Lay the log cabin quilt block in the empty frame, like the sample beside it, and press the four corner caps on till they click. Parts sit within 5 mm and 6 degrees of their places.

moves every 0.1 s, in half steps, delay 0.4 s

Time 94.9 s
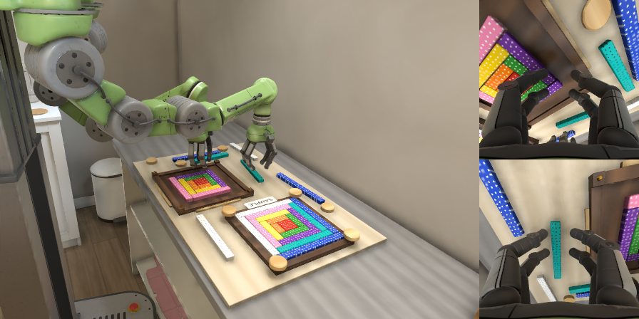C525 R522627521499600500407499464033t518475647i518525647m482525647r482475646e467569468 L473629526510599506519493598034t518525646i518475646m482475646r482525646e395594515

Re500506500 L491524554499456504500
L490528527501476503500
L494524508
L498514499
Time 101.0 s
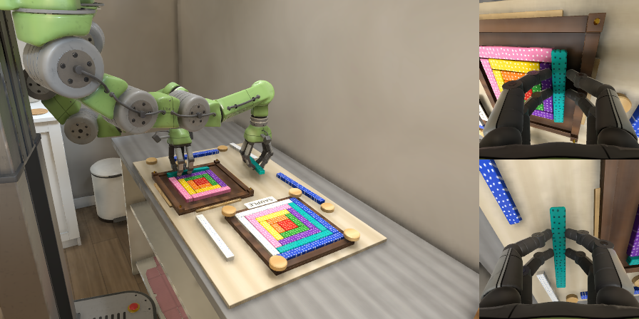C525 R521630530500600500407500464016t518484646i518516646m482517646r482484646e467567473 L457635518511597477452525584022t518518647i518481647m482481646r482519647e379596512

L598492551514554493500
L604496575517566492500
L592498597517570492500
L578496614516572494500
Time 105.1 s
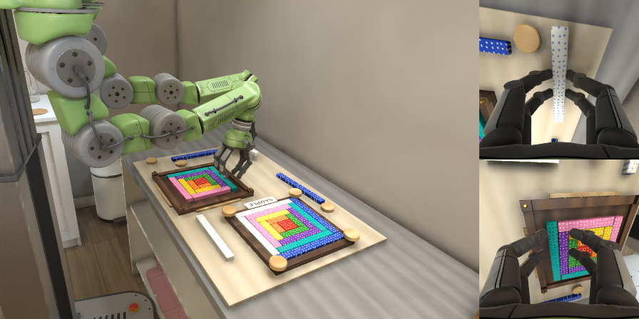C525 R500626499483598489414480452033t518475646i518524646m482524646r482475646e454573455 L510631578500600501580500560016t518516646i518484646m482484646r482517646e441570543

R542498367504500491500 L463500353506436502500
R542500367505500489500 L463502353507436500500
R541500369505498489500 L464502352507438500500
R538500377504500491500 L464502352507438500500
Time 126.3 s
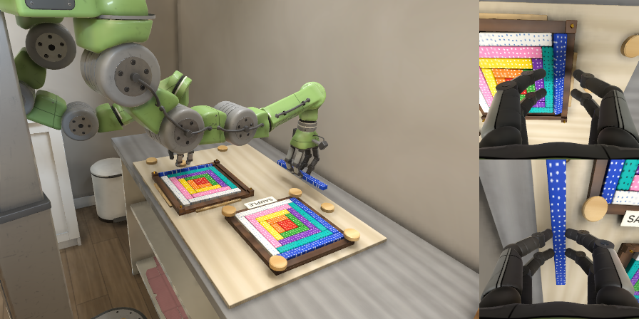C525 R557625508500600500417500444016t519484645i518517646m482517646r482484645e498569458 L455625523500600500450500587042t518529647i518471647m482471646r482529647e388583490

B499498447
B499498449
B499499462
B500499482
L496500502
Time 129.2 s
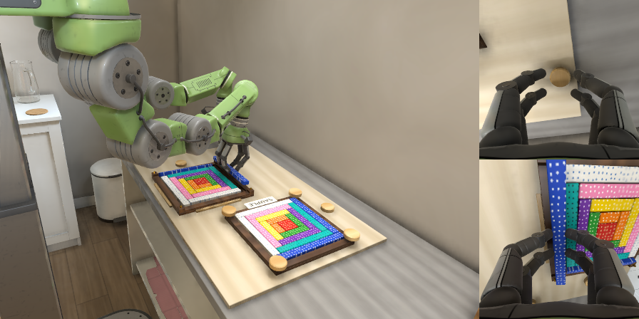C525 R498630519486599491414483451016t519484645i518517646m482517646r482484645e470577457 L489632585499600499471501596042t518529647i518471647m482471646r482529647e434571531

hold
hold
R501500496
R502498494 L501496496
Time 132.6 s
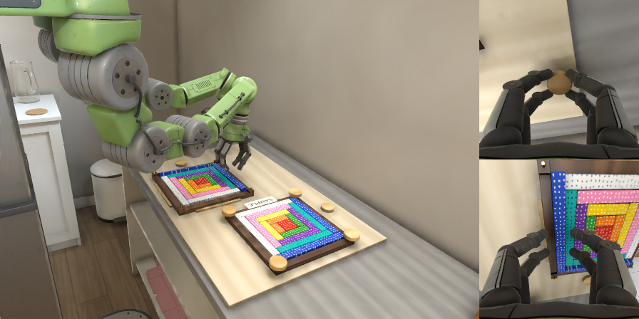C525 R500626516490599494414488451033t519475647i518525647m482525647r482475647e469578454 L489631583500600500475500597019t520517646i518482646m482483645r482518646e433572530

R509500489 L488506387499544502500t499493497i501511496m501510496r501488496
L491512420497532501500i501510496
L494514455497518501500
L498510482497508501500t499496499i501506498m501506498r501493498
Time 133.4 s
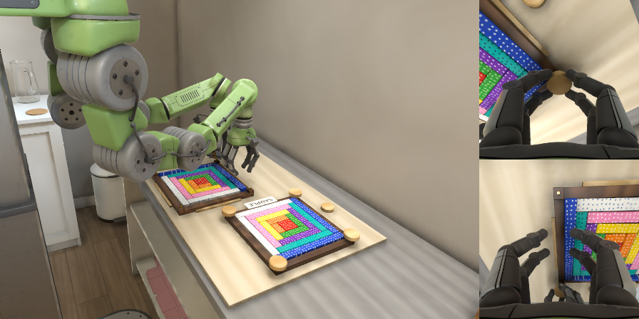C525 R507626511500600500413500450034t519475647i518525647m482525647r482475647e468583447 L486630546500600501525499597019t520517646i518482645m482482645r482518646e420580507

hold
L498486499i501509497m501510497r501490497
R496500499 L496474499i501510497m501510497r501490497
R482498505500494500500 L481466507i501510496m501510496r501490496
R462498513500488500500 L460468517i501509497m501510497r501490497
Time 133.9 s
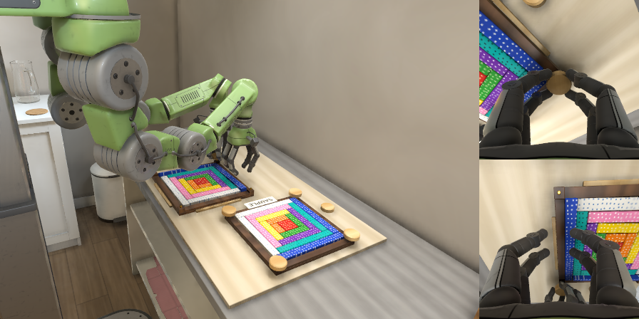C525 R507626511500600500413500451034t519475647i518525647m482525647r482475647e468583447 L486630546500600500526500597020t519517646i518481646m482482646r482518645e420580507

R429498528500476500500 L426478533i501509497m501509497r501490496
R401500540500468500500 L394490548t499494498i501509497m501509497r501489496
R380498551500460500500 L372498559t498492497i501511496m501512495r501487495e438510495
R375498554502458501500 L366500562t498491496i501513495m501514494r501485494e443514496
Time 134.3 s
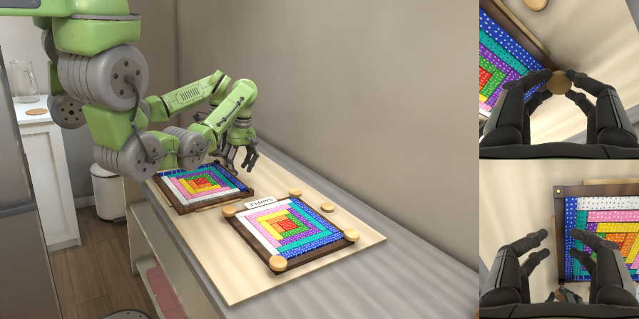C525 R506626511500600500414500449034t519475647i518525647m482525647r482475647e467583447 L485627547500600500526500597020t519517646i518482646m482482646r482518646e420578507

R375498554502458501500 L366500562t499490496i501515494m501515494r501484493e449514497
R380500551502460501500e454486530 L372498559i501515494m501516494r501483493e458512501
R403504539502468501500e473486516 L394498548t499489496i501516494m501517493r501483493e472510503
R432510527502476501500e473494518 L425500534i501517493m501517493r501483493e488502504
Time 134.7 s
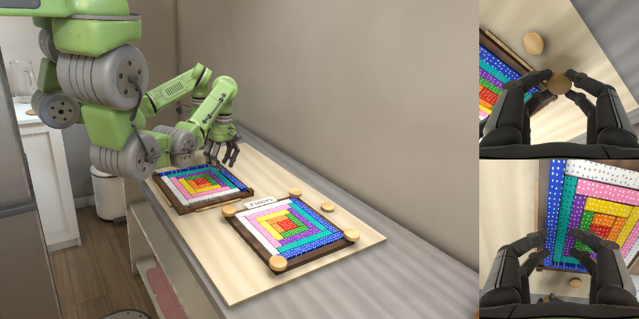C525 R488626519500600499426500433034t519475647i518525647m482525647r482475647e460583450 L466624556501600500526500597020t519517646i518482646m482482645r482518645e409578506

R462512513 L457500517i501517493m501517493r501483493
R485510505 Lt499494498i502510497m502510497r502489497
R499512497502500501500 Li502510497m502510497r502489497
R502516497 Li502510497m502510497r502488496
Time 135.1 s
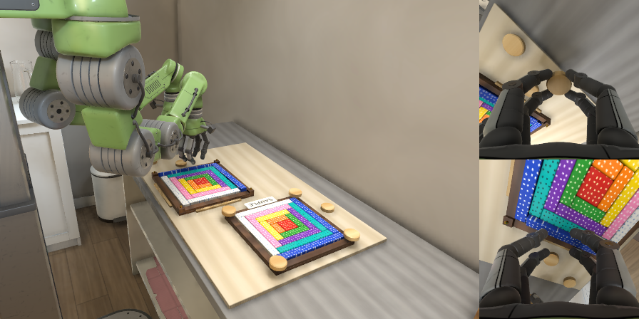C525 R466626529500600500445500416034t519475647i518525647m482525647r482475647e451581456 L443624567501600500526500597019t519517645i518482645m482483645r482517645e400581505

R501518498 Li502510497m502511497r502488496
R499518497 Li502510497m502510497r502489496
R499516497 Li502509497m502510496r502489496
R499514497 Lt499494498i502509497m502510496r502490496
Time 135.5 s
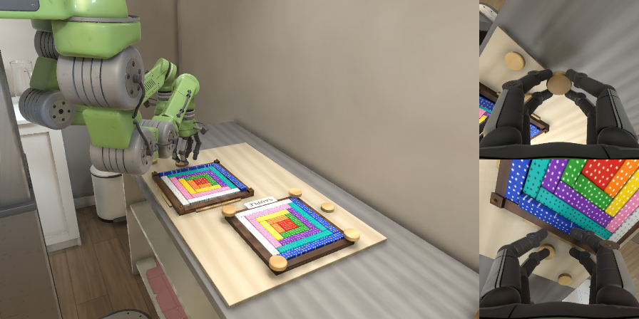C525 R459629532500600500452500412034t519475647i518525647m482525647r482475647e449582457 L435624570500600500526500597019t519517646i518482646m482482645r482518646e398581505

R499510497 Li502509497m502509496r502490496
R499506497 Lt499495498i502508497m502509497r502490497
R499496497 Li502509497m502509497r502490497
R499486497 L500500500t499494498i502509497m502510497r502490497
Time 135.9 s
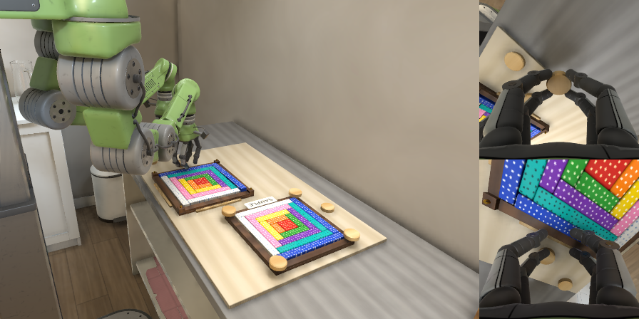C525 R459633532500600500452500412034t519475647i518525647m482525647r482475647e449584457 L435624570500600500526500597020t519517646i518482646m482482646r482518646e398581505

R501472498i500501500 Li502509497m502510497r502489496
R499462497 Li502510497m502510497r502489496
R499464497 Li502510497m502510497r502489496
R498472496 Li502509497m502510496r502489496
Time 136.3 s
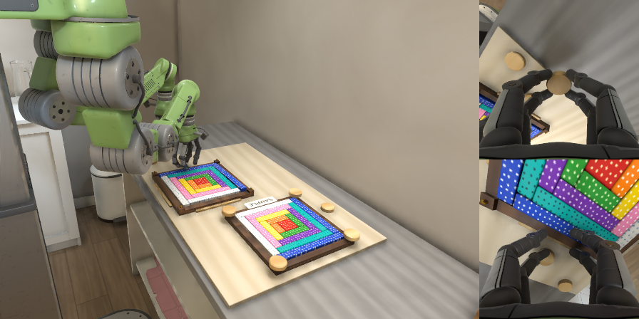C525 R459634532500600500452500412033t519475647i518525646m482525647r482475647e449584457 L435624570500600500526500597020t519517646i518482646m482482645r482518646e398581505

R499484497 Li502509497m502510496r502489496
Li502509497m502510497r502490496
Li502509497m502509497r502490496
R499498497 Li502509497m502509497r502490496
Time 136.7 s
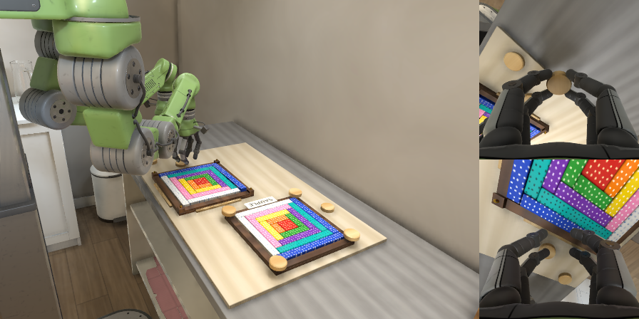C525 R459627532500600501452500412034t519475647i518525647m482525647r482475647e449581457 L435624570500600500526500597020t519517646i518482646m482482646r482518646e398581505

R502498494 L501498496i502509497m502510497r502490497
R514498486 L515498488i502509497m502510497r502490497
R536498474 L538498479i502509497m502510497r502490497
R569498454 L575498463i502509497m502510496r502489496
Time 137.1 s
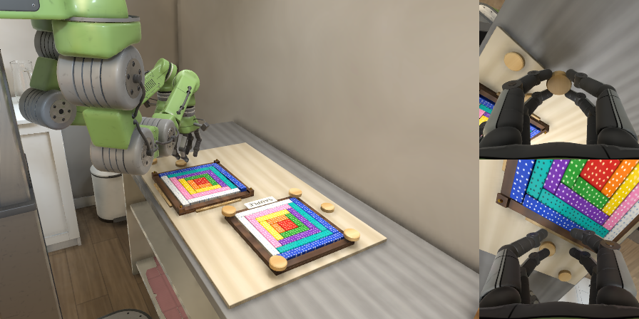C525 R459626532500600500452500412034t519475647i518525647m482525647r482475647e449580457 L435624570500600500526500597020t519517646i518482646m482482645r482518645e398581505

R597498437 L605498447i502509497m502510496r502490496
R616500423 L626498437i502509497m502509496r502490496
R623500418 L633498432t498493497i502510496m502511496r502488496
R624500417 L633498432t498491496i502513495m502513495r502486494
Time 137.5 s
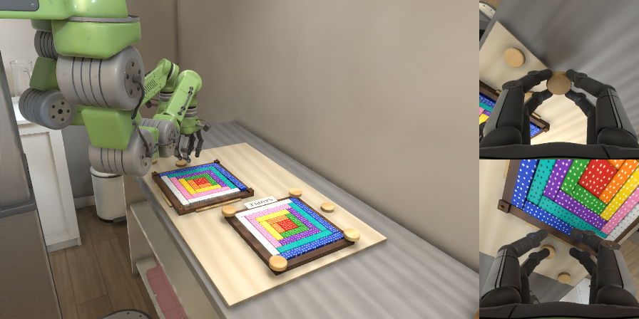C525 R463626530500600500452500412034t519475647i518525647m482525647r482475647e450581455 L438624569500600500526500597020t519517646i518482646m482482646r482518645e399581505

R623498418 L626502437t499489496i502516494m502516494r502483493
R621500419 L602514450t499488495i502517493m502518493r502482492
R616504423 L576526461t499488495i502518493m502519493r502481493
R594518437 L539528478i502518493m502519493r502482493
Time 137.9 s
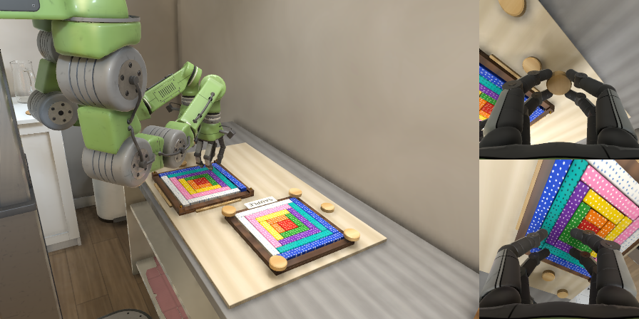C525 R481626518500600501452501412034t519475647i518525647m482525647r482475647e458583446 L459624559499600500526500597020t519517646i518482646m482482645r482518645e409582506

R569530454 L514524490i502518493m502518493r502482493
R534534474 L499514497t499491497i503514495m503514495r502485495
R511530491 Lt499493497i503510496m503511496r503489496
R498524499 L497500501t499493498i503510497m503510496r503489496
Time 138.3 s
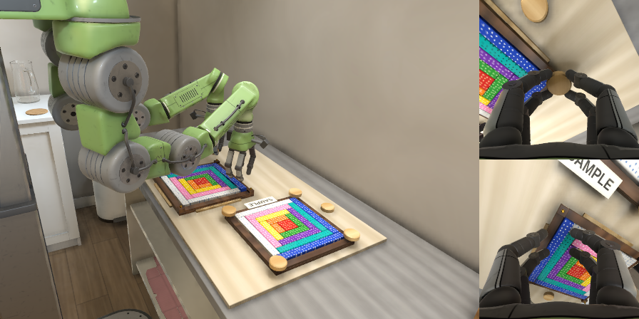C525 R507626502499600501452500412034t519475647i518525647m482525647r482475647e466582438 L482626548499600500526500597019t519517645i518482645m482483645r482517645e421583507

R497520501 Li503510497m503511496r503489496
R496512502 Li503510497m503511496r503489496
R496504507 Li503510496m503511496r503489496
R493500507 Lt499494498i503510497m503510497r503490497
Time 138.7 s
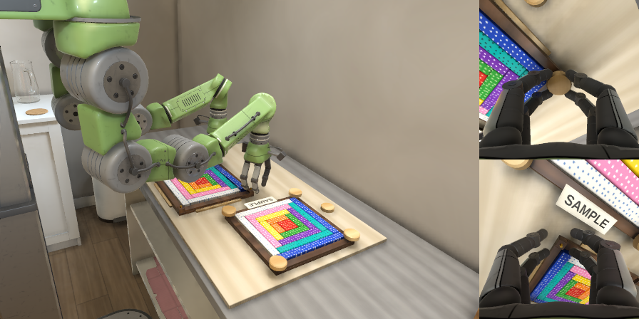C525 R519632494499600500452500412034t519475647i518525647m482525647r482475647e469585436 L486630546500600500526500597019t519517645i518482645m482483645r482517645e421586507

R493500507 Li503509497m503510497r503490497
R495500504 Li503508498m503509497r503491497
R497498501 Li503508498m503509497r503491497
R499494497 Lt499495498i503508498m503509497r503491497
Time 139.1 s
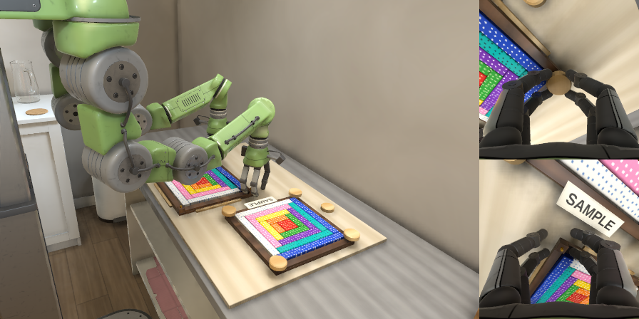C525 R519635494500600500452500412034t519475647i518525647m482525647r482475647e469586436 L486631546500600500526500597020t519517646i518482646m482482645r482517645e421586507

R502488494 Li503508497m503509497r503491497
R502478494 Li503508497m503508497r503492497
R499474497 Li503507497m503508497r503492497
R498480499 Li503507497m503509497r503491497
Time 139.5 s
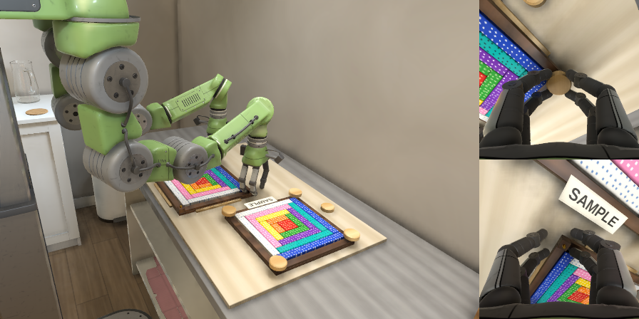C525 R518635496500600500452500412034t519475647i518525647m482525647r482475647e469586437 L486631546500600500526500597020t519517646i518481646m482482646r482518645e421586507

Lt499494498i503508498m503509497r503491497
Li503509497m503510496r503490496
Lt499493497i503509497m503510496r503489496
Rt500497500i500502500m500502500r500497500 L498496499i503509497m503510496r503490496
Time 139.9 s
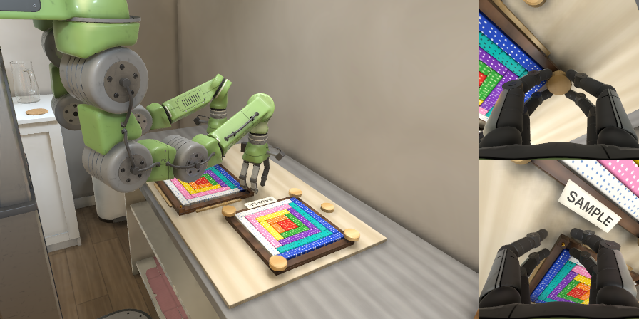C525 R518632495500600500452500412034t519475647i518525647m482525647r482475647e469585437 L486631546500600500526500597020t519518646i518482646m482482645r482518645e421586507

R498490499t500496500i500504500m500504500r500496500 L498490499i503509497m503510497r503490497
R498482499i500503500 L498484499i503511496m503511496r503489496
R498476499 L498478499t499492497i503512496m503512496r503488496
R499476497 L498474499i503512496m503513495r503488495
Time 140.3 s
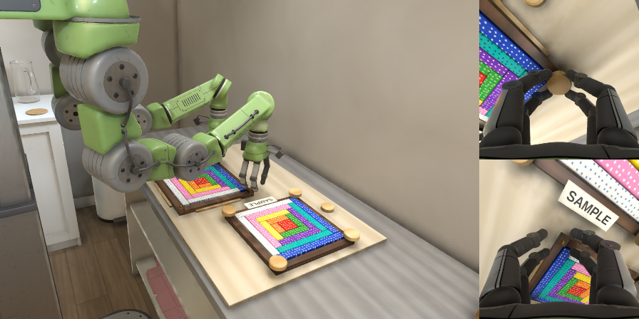C525 R518631495500600500452500412034t519475647i518525647m482525647r482475647e469584437 L486631546500600500526500597020t519517646i518481646m482482645r482517645e421586507

R499480497 L499478497i503511496m503513495r503488495
R499486497 L499484497i503511496m503512496r503488496
R498492499 Li503512496m503512496r503488496
Li503512496m503513496r503488496
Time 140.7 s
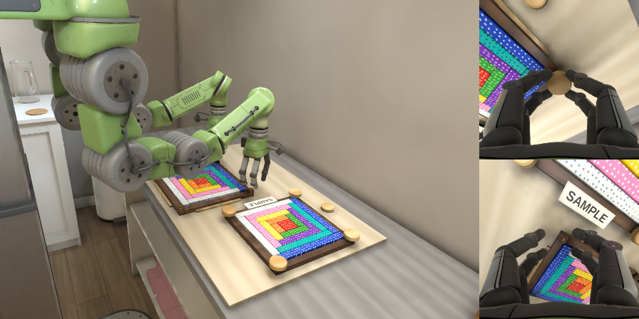C525 R518627495500600500452500412041t519471647i518529647m482529647r482472647e469583437 L486627546500600500526500597020t519517645i518482646m482482645r482517645e422584507

Li503512496m503513496r503488496
Li503512496m503513495r503488496
Li503511496m503512495r503488496
Lt499493497i503511496m503512495r503488496
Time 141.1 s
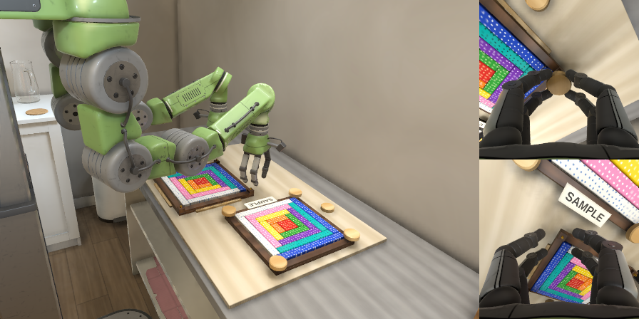C525 R518625495500600500452500412041t519471647i518529647m482529647r482471647e470581437 L486625546500600500526500597020t519517645i518482646m482482645r482517645e422582507

Li503511496m503511496r503488496 B499499504
Li503511496m503511496r503488496 B496497516
Lt499492497i503511496m503512495r503488495 B492494534
Li503512496m503513495r503487495 B488490551
Lt499491497i503512496m503513495r503486495 B485487563
Li503513496m503513495r503486495 B483486569
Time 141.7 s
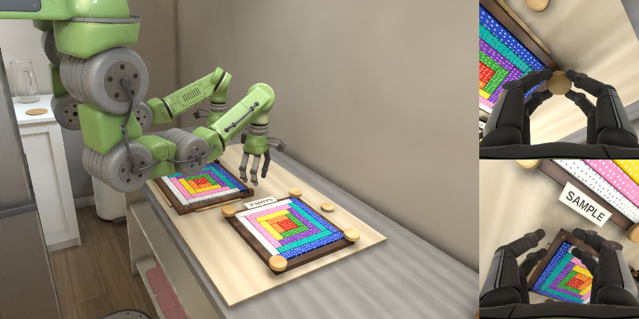C525 R518625496500600500453500412041t519471647i518529647m482529647r482471647e470581438 L485625546500600500525500597020t519517645i518482645m482482645r482518645e422582507

Li503513495m503513495r503486495 B483486570
Li503512496m503513496r503487496 B484487565
Lt499492497i503512496m503513496r503487496 B487489554
Li503511496m503512496r503487496 B491493539
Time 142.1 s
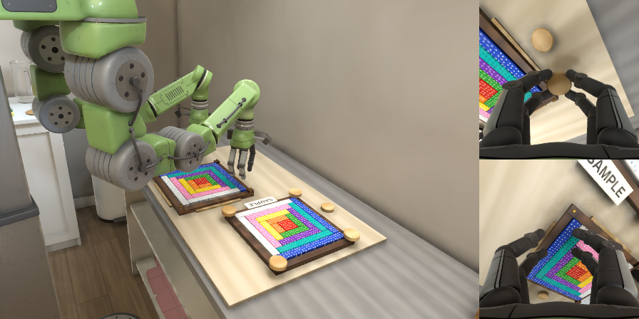C525 R505625507500600500466500406041t519471647i518529647m482529647r482471647e467581441 L466625552500600500510500599019t519517645i518482645m482483645r482517645e410582504

Li503511496m503512495r503488495 B495496521
Lt499493498i503510497m503512496r503488496
Li503510497m503511496r503489496
R499498497 Li503510497m503511496r503489496
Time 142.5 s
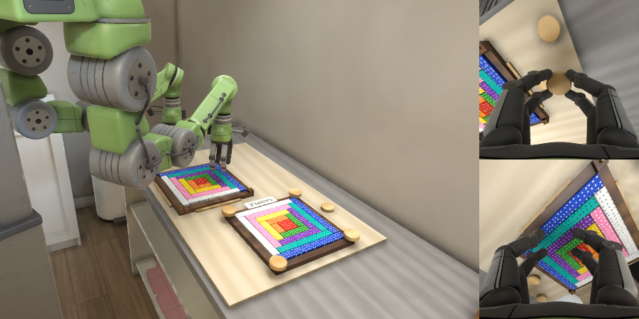C525 R489625516500600500483500401041t519471647i518529647m482529647r482471647e462581446 L442625554500600500493500600019t519517645i518482646m482482645r482517646e395582498

Li503510496m503510496r503489496
Lt499494498i503509497m503510497r503490497
Li503508497m503509497r503491497
Li503508497m503509497r503491497
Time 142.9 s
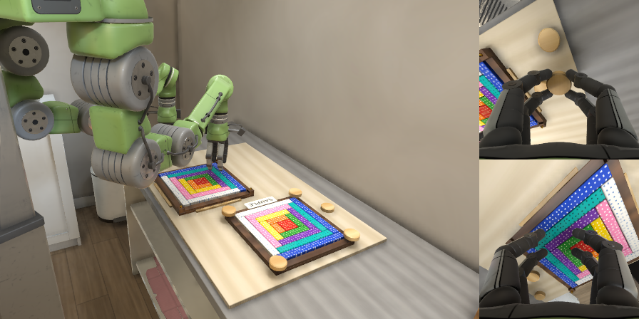C525 R487625518500600500485500401041t519471647i518529647m482529647r482471647e461581447 L439625554500600500491500600020t519517646i518482646m482482645r482517645e393582496

Li503508498m503509497r503491497
Lt499495498i503508498m503509497r503491497
Li503508498m503509497r503491497
R496498499 L494498498500502500500i503508497m503508497r503492497
